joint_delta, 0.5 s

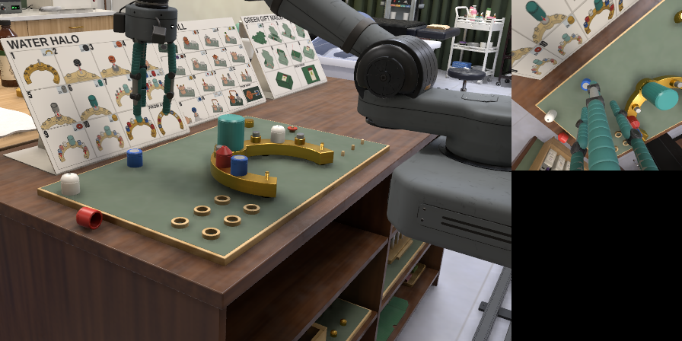R joints -9 7 55 38 -31 101 -35, 725 52 147, 7 1 -100, 11 -99 0, 57. Torso joints 704. Base. Camera -78 850 426, 52 -78 -35, -82 -56 4

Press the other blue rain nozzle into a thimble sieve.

R482496590465537416557500
